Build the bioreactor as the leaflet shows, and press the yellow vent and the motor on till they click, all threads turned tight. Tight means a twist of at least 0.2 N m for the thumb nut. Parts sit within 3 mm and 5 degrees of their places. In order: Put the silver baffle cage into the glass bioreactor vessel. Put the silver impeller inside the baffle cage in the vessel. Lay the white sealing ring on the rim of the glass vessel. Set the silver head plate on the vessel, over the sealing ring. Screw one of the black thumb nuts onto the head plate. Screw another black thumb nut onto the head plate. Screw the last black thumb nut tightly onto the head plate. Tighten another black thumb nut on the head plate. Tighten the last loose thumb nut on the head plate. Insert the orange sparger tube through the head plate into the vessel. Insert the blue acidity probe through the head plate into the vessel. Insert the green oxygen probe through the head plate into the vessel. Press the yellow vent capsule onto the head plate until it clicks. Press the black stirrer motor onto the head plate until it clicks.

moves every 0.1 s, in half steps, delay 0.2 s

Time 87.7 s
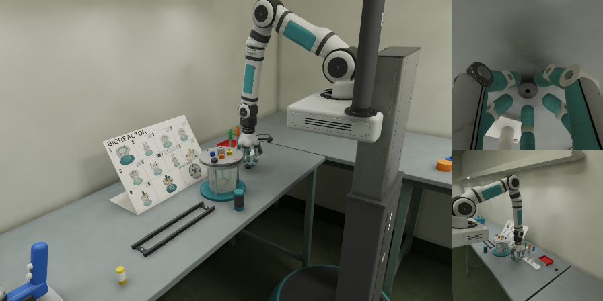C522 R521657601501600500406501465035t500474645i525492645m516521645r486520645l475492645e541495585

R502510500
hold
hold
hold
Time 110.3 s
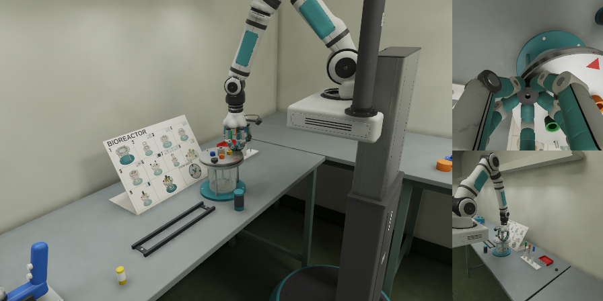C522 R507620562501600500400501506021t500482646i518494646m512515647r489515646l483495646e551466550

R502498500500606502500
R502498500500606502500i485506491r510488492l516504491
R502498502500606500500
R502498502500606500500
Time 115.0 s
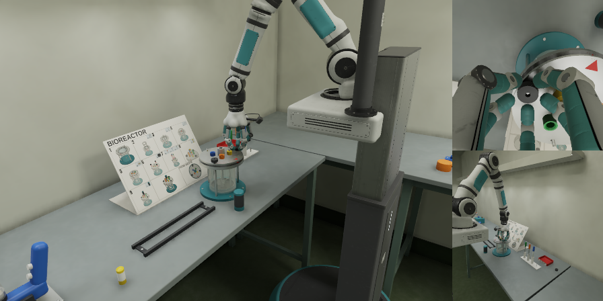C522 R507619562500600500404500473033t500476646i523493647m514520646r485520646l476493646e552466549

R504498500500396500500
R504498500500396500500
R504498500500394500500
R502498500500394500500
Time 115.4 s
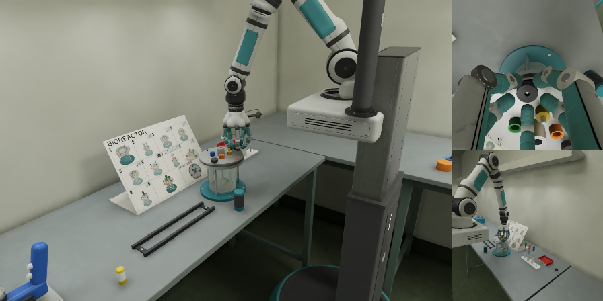C522 R507619562501600500452501413033t500476646i523493647m514520646r485520646l476493646e552466549

R502498500500394500500
R504498500500394500500
R504498500500394502500
R502498502500394502500
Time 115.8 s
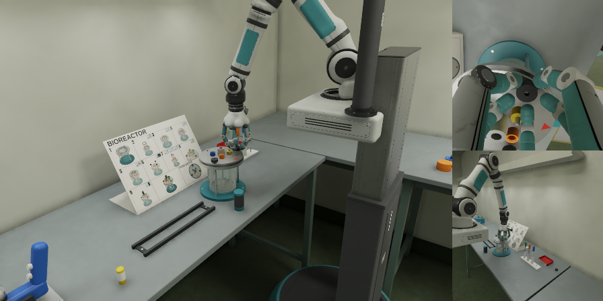C522 R507619562501600501528500404033t500476646i523493647m514520646r485520646l476493646e552466549

R502498502500418500500
R502498500500460500500
hold
R504498500
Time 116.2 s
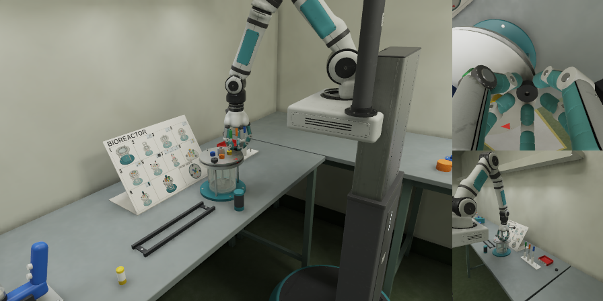C522 R507619562500600500585500447033t500476646i523493647m514520646r485520646l476493646e552466549

R504498500500500500500
R504500500t500503500i497501500m498497500r502498500l503501500
R502502500t500504500i495501500m497496500r503497500l504501500
R502504500t500504500l504501500
R502504500t500504500i495502500m497496500r503497500l504501500
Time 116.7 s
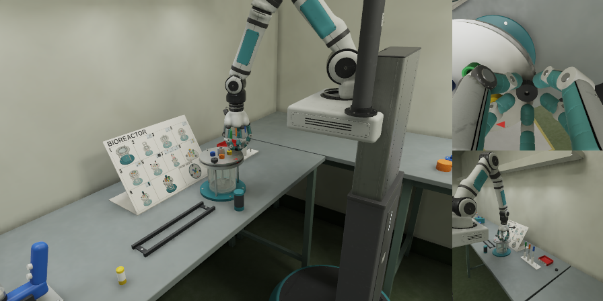C522 R507619562500600500587500452032t500476646i523493647m514519647r486519646l477493646e552466549

R504502500498524500500t500499500i495502500m497496500r502496500l504501500
R504500500498566500500t500499500i500500499m500499500r502496500l504501500
R504500500500596500500t500504498i494502497m497496497r502496498l505501498
R502500500500606500500t500510496i488504493m493491493r506491494l511503494
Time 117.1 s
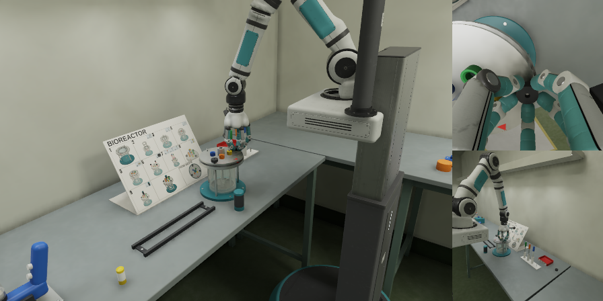C522 R507620562500600500580500440024t500479647i518494648m511515647r488516647l481494647e551466550

R502500500500606500500t500513494i483506490m489486490r510486490l517505490
R502500502500606500500m489487491r509487491
R502498500500606500500
R504498500500606500500l516503491
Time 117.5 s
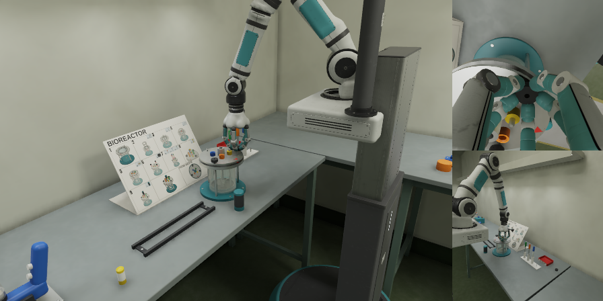C522 R507620562500600500525500403021t500481646i517494646m511514646r489516646l482495646e551466550

R504498500500606500500i485506491l516502491
R504498500500606500500
R504498502500606500500
R504498502500606500500
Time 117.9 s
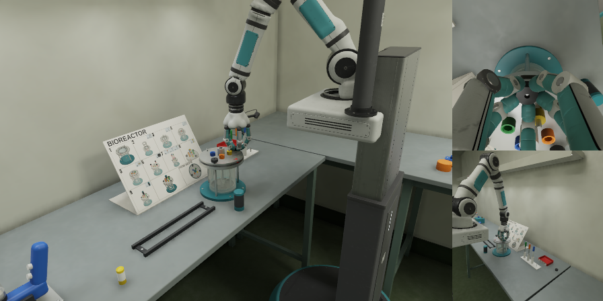C522 R507620562500600500448500414021t500481646i517494646m512514646r490516646l482496646e551466549

R504498500500606500500i485507491m488489491r508486491
R504498500500606500500
R504498500500606500500
R504498500500606500500
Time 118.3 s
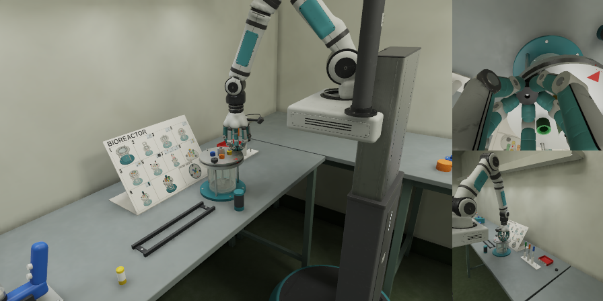C522 R507620562500600500403500476021t500481646i517494646m512514646r490516646l482496646e551466549

R504498502500606500500
R504498500500606500500
R504498500500606500500
R504498500500606502500
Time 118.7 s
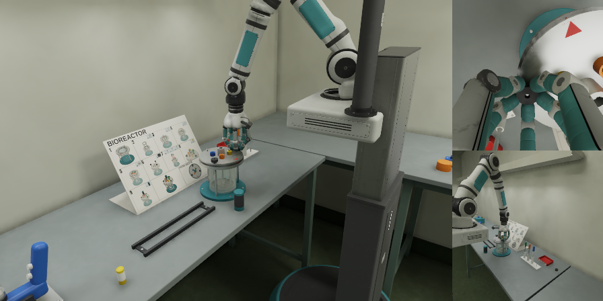C522 R507620562500600500415500553021t500481646i517495646m511514646r489515646l482495646e551466549

R504498500500606502500
R504498500500606500500
R504498500500606500500
R504498500500606500500
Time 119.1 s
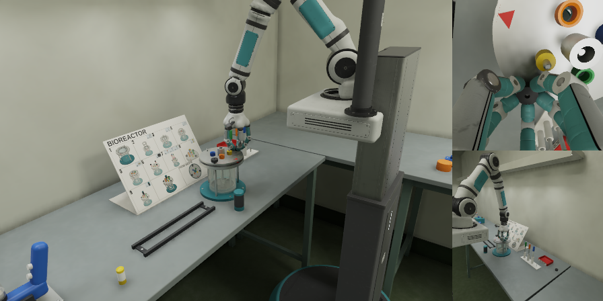C522 R507620562500600500478500597021t500481646i517495646m511514646r489515646l482495646e551466549

R504498500500606500500
R504500500500606500500
R504500500500606500500
R504498500500606500500t500511494i484505491m488489491r509487491l515503492
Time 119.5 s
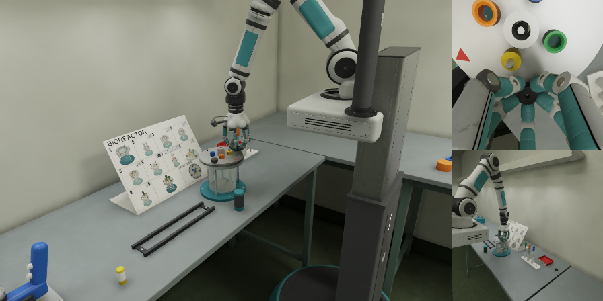C522 R507620562500600500554500584021t500481646i517495646m511514646r489515646l482495646e551466549

R504498500500606500500
R504500500500596502500
R504498498500558502500
R504498498500520500500
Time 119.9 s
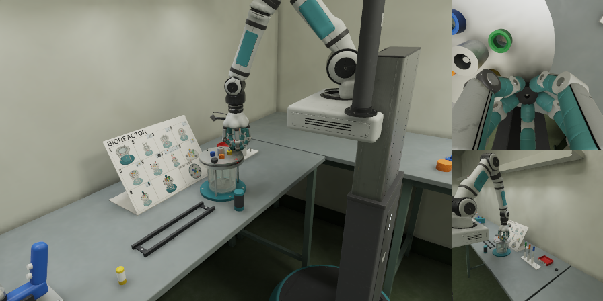C522 R507620562500600500599500512021t500481646i517494646m511514646r489515646l482495646e551466550

hold
hold
Rt500508495i489504494m491492494r507491494l511502494
R502496500t500502499i497501499m497498499r502497499l503501499
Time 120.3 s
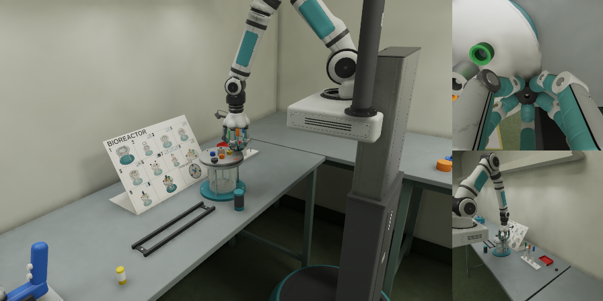C522 R507620562500600500600500495021t500481646i517494646m511514646r489515646l482495646e551466550

R502494500t500499500i501500500m500501500r499500500l499500500
R502490500r499500500
R504476500500498500500m500500499r500500499
R505460509500494500500t500499499i500500499m500500499r500501499l500500499
R510456535500476500500t500496500i504499500m503504500r498503500l497499500
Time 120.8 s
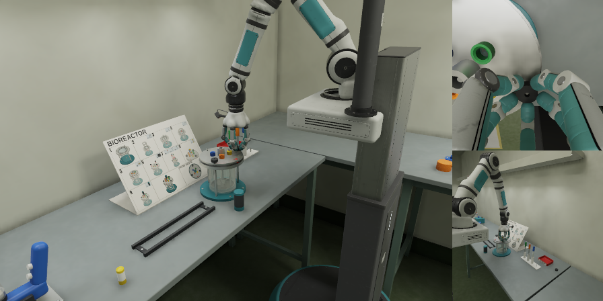C522 R507619562500600500600500495025t500479646i519494647m512516646r488516646l480495647e552466550

R515462566500456500500t500493500i508497500m505507500r495506500l493497500
R519478592500440500500t500492501i509497501m506508501r495507501l492497501
R521492607500430500500m504506501
R523498611500426500500
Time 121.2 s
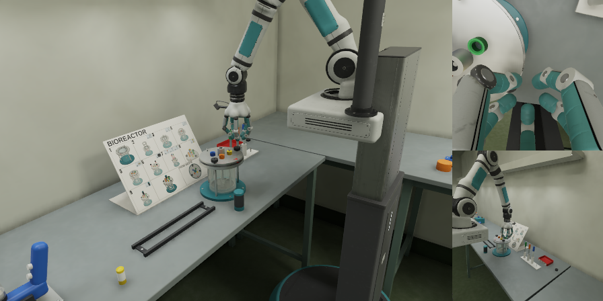C522 R510611574500600500597500525037t500473646i524492646m515521646r485521646l475493646e560462553

R523498611502426500500l498499500
R525498611502424500500i501500500r499501500
R527498613502422500500
R524498615500422500500
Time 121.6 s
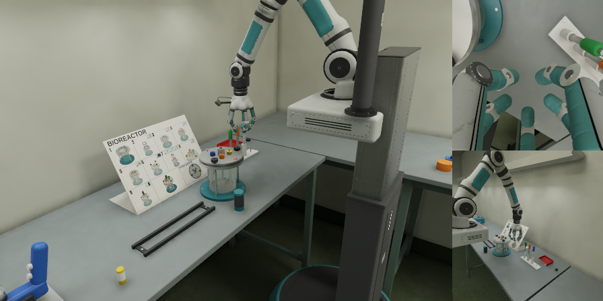C522 R514611596500600500575500567043t500470647i528491647m517524647r483524647l472491647e561464562

R524498615500422500500
R524498617502422500500
R526498617502420500500
R526504617502418500500
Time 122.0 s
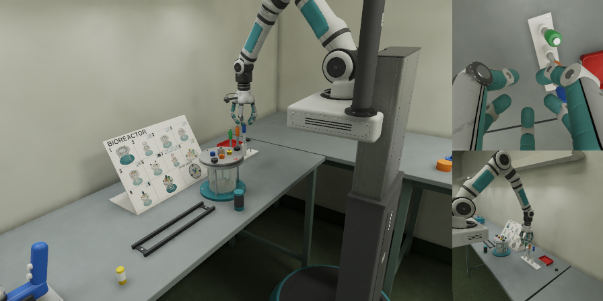C522 R519611624500600499519501598044t500470647i528491647m517524647r482524647l471491647e563469576

R526514617502420500500
R523534609502426500500
R520558597500432500500
R519578588500438500500
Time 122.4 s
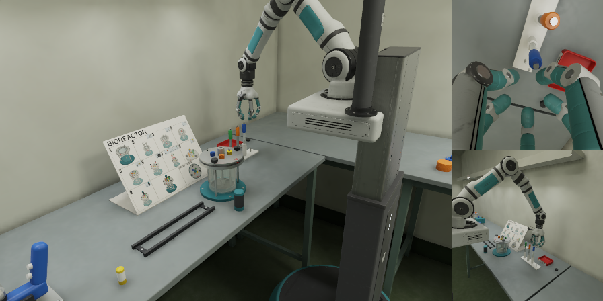C522 R524613646500600500467500594044t500470647i528491647m517524647r482524647l471491647e564476586

R519584586502440500500
R517582584502442500500
R518578582502444502500
R515572574502448502500
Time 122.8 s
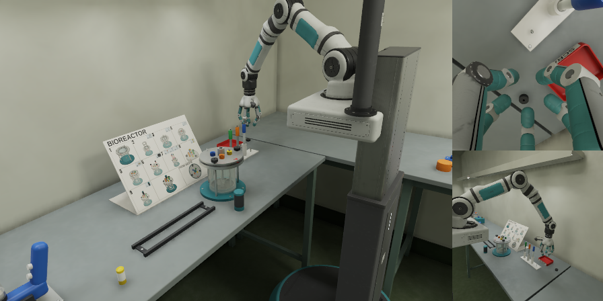C522 R528630666500600499428501569044t500470647i528491647m517524647r482524647l471491647e563493602

R514562564504454500500
R511552551504462500500
R508540539502472500500
R504524524502482500500
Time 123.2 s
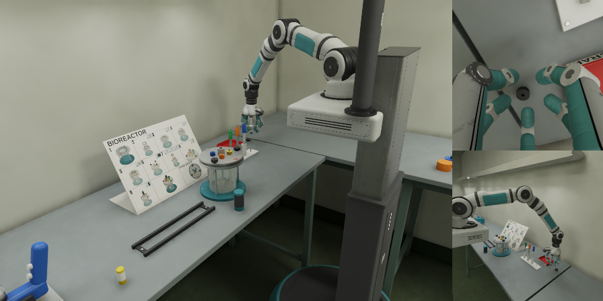C522 R531645682500600499408500539044t500470647i528491647m517524647r482524647l471491647e564513612

R503510510502492500500
hold
hold
R500496496500500500500
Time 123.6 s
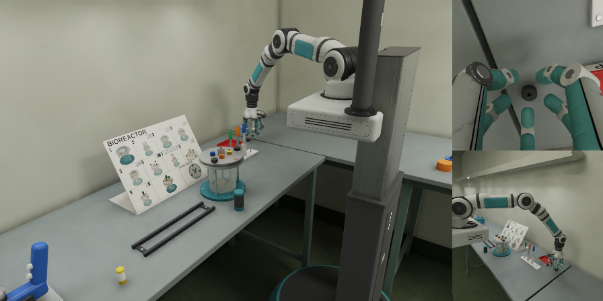C522 R532650687500600500404500528044t500470647i528491647m517524647r482524647l471491647e565522615

hold
R500498498
R496504504t500501500i499501500m499499500r500499500l501500500
R489514511t500505498i494502498m496495498r503495498l506502498
R482524518t500502500i499500500m499499500r500499500l501500500
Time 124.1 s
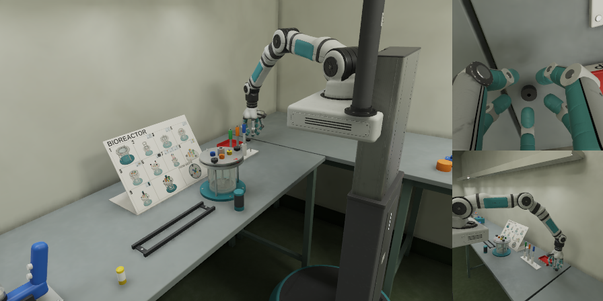C522 R532650687500600500404500528044t500470647i528491647m517524647r482524647l471491647e565522615

R480528520t500502499i497501499m498497499r502498499l503501499
R482528518t500499501i501499501m501501501r500501501l499499501
R489524511
R493520505502502502500
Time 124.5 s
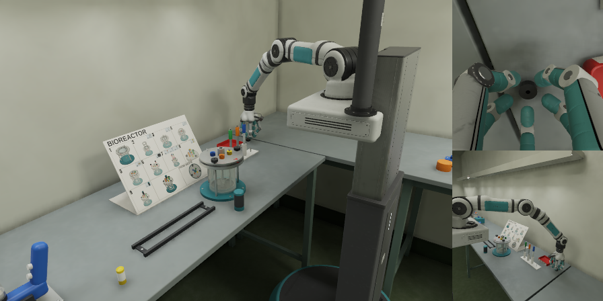C522 R528655691500600499404501528038t500473646i525492646m515521646r484522646l474492646e563532616

R498518502i501500500m501501500
R500514500
R500506498
R500500498
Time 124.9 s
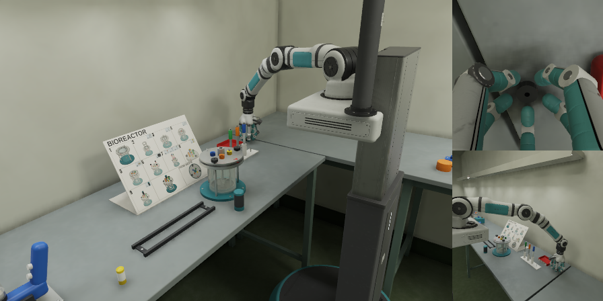C522 R527660693500600500404500529040t500472647i526491647m516522647r484523647l473491647e563540616

hold
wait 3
R500496496
R498496496
hold
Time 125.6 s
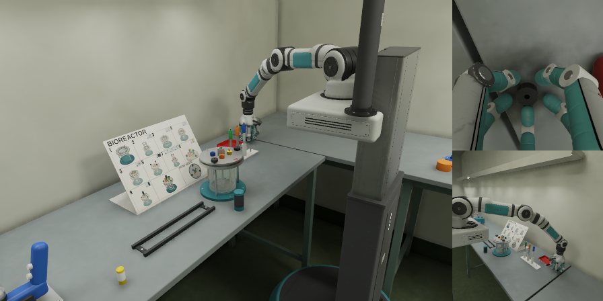C522 R527661693499600500404499529040t500472647i527491647m517523646r484523647l473491647e563541616

hold
hold
Rt500504500i497501500m498498500r502497500l503501500
Rt500505500i495502500m497496500r503496500l505502500
Rt500506500r503496500l505502500
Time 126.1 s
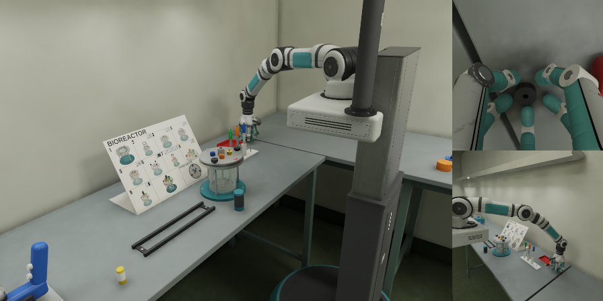C522 R526661692499600500404499529040t500472647i527491647m517522646r484523647l474491647e563541616

Rt500506500i495502500m497496500r503496500l505502500
Rt500505500i495502500m497496500r503496500l505502500
Rt500506500i495502500m497496500r503496500l505502500
Rt500501500i495502500m497496500r500499500l506502500
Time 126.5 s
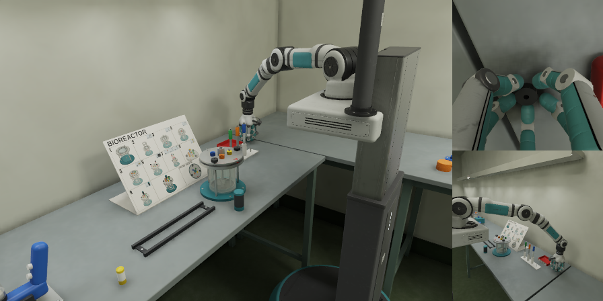C522 R526661692499600500404499529028t500479647i521493647m513518647r487518647l479493647e563541616

Ri494502499m500500499l501500499
Rt500505497i495501497m497495497r504494496l506502496
Rt500510495i490503494m493491494r508489494l512503493
Ri490503494m493490495r508489494l513504494
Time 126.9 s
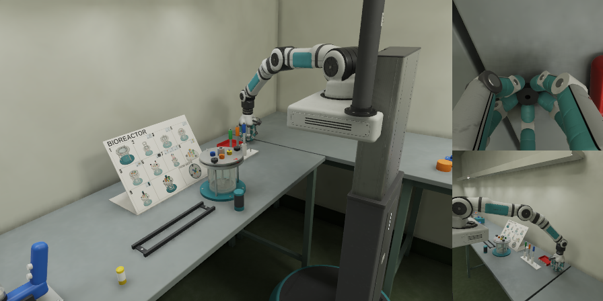C522 R526660692499600500404499529025t500481647i518495648m512517647r487518647l481494648e563541616

Rm493491495
R502490498l512503494
R500474496500498500500m493492495
R495454485500490500500
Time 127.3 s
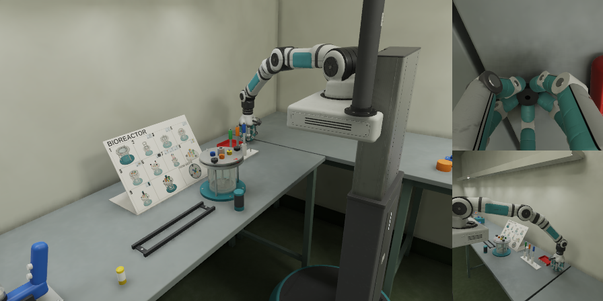C522 R526661692499600500404499529022t500482647i517495646m512515646r489516647l482495647e563541616

R488440465500478500500
R480432444500464500500
R473428427500452498500
R470428417500448498500
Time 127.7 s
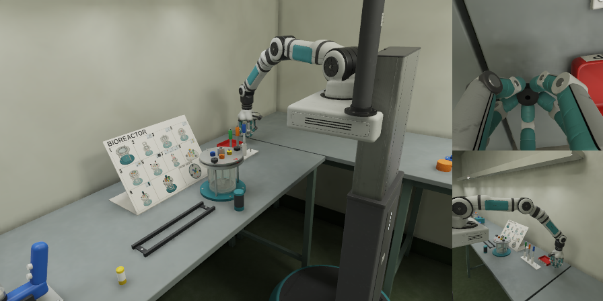C522 R524651688499600500402499518022t500482647i517495646m512515646r489516647l482495647e562530615

R469430414500446500500t500509496i489504494m492492494r507489494l513503493
R468430416498446500500t500510495i488504493m491490493r508488493l514503492
R470430419498446500500t500511494i486504492m490489492r509487491l516504491
R470430419498444500500t500512494r510486491
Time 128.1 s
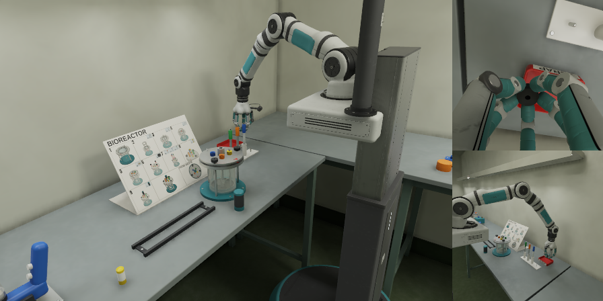C522 R518636670500600501402500478022t500482647i517495646m511515646r488516647l482495647e558507606

R470430417498444500500
R469434414500444500500l517504491
R467442410500442500500i486505492
R465454406498438500500
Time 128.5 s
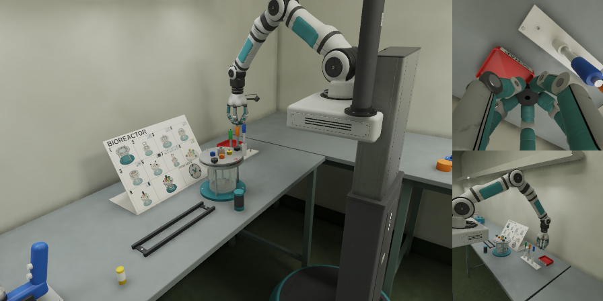C522 R510619650500600501423500436022t500482647i517495646m511515646r488516647l482495647e556486592

R464468402498434498500
R462476400498434500500
R460480397500432500500
R462486396500432500500
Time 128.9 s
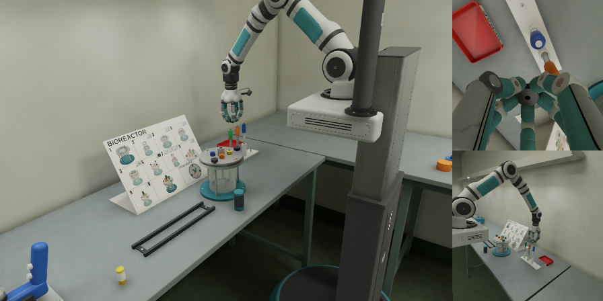C522 R503612632500600501456501410022t500482647i517495646m511515646r488516647l482495647e555479582

R462494396498432500500
R462498398498432500500
R462500398498430500500
R464500398500430500500
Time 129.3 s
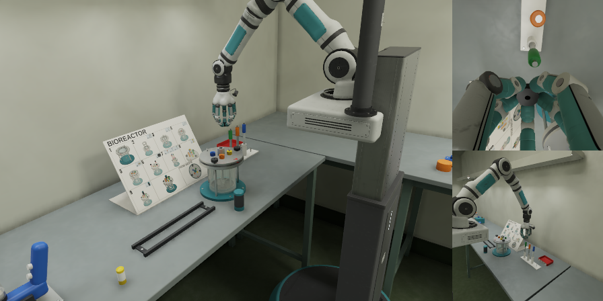C522 R494610609500600501506500400022t500482647i517495646m511515646r488516647l482495647e552473571

R464502398500432502500
R464502398498432502500
R466502402498434500500
R469500412498442500500
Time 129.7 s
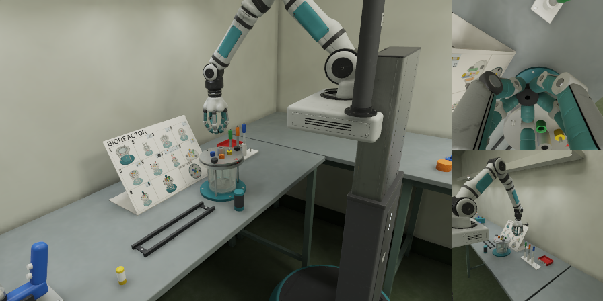C522 R485611586500600501556501417022t500482647i517495646m511515646r488516647l482495647e548472560

R473500427498452500500
R480500444498460502500
R486500458500470502500
R493498473500482500500
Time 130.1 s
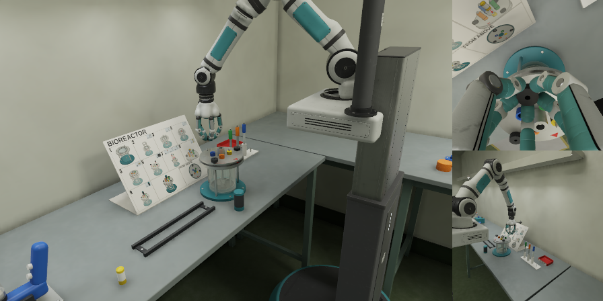C522 R478611568501600500584500446022t500482647i517495646m511515646r488516647l482495647e544472552

R499498488
hold
Ri486504492m489490492r510487492
hold
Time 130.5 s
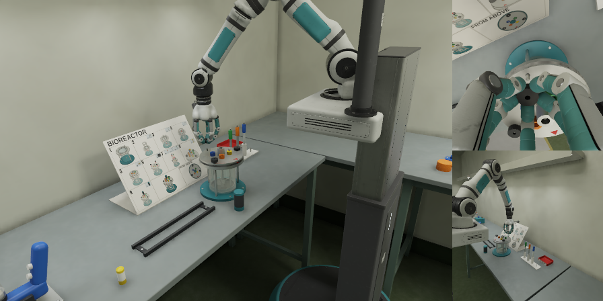C522 R476612564501600501590500457022t500482647i517495646m511515646r488516647l482495647e543473549

R502498500500500502500
hold
R502502502
R502506504
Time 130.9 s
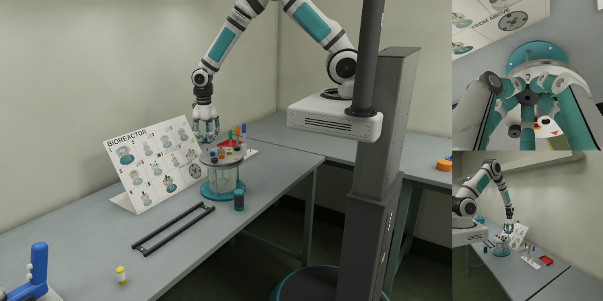C522 R476612564500600500590500457022t500483647i517495646m511516646r488516647l482495647e543473549

R502508504498500502500
R504508502
R504510500500500500500
R504510500
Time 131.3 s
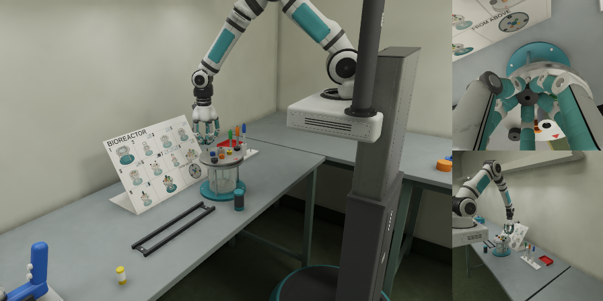C522 R476613564499600499590500457022t500483647i517495646m511516646r488516647l482495647e542474549

R502510500
R502508500
R502508500t499511494r511487491
R504508500
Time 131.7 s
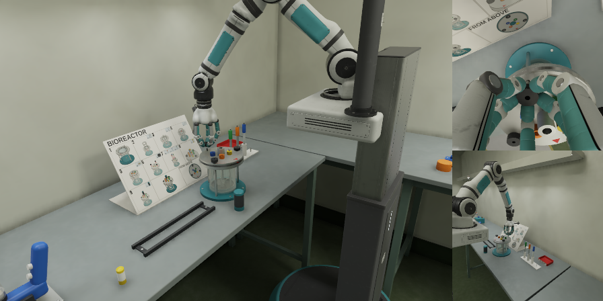C522 R476616564500600500590500457022t500483647i517495646m511516646r488516647l482495647e540475550

R504510500
R504510500
R502508500t499510495i488503493m491491493r510488492l515504491
R502508500t499508496i491502495m493493495r508491494l513503493
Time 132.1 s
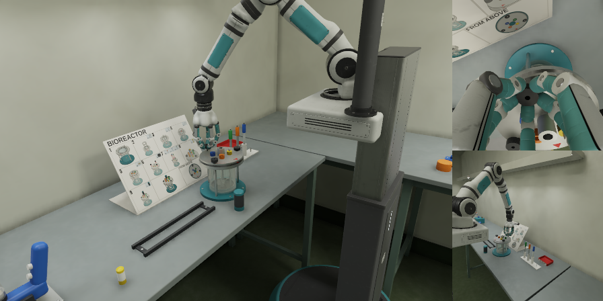C522 R476618564500600500590500457022t500483647i517495646m511516646r488516647l482495647e539476550

Rt499508496
Rt499508496m492492495
Rt499508496i489502494r509489493l513503493
hold
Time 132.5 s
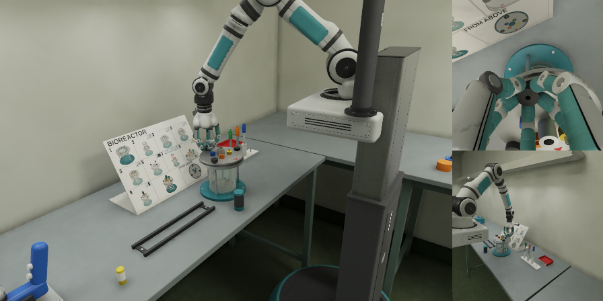C522 R476620564499600500590500457022t500482647i517495646m511516646r489517647l482495647e538477550

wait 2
R504500500
R504500502
Rt499509496i489503495m491491494r509488493l514503493
Rt499510495i488504494m490490493r510487492l515504492
Rt499511495i486504493m489488492r510486491l517504491
Rt499511494i486504492
R504500500500516500500t499512494i485504491m489488491r511485490l518505490
R504500502500556500500t499512494r512485490
R504500502500590500500
R506500501500604500500
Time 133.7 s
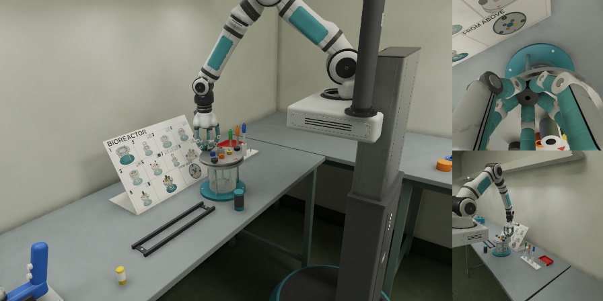C522 R476620564500600500585500448021t500483647i516495646m511515646r489516647l482495647e538477550

R506500501500606500500
R506500501500606500500
R506500501500606500500t499512494i486505492m488488492r511485490l519503490
R504500500500604500500
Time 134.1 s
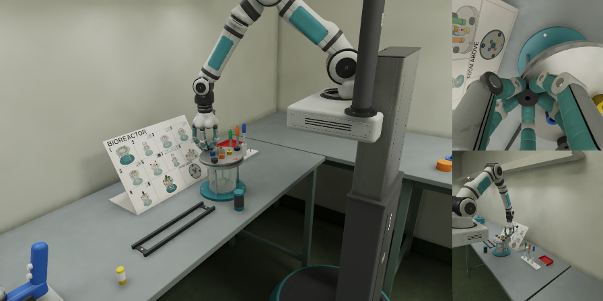C522 R476620564499600500526500404021t500483647i516495646m511515646r489517647l482496647e538477550

R504500500500604500500
R504500500500606500500
R504500500500606500500
R504500500500606498500
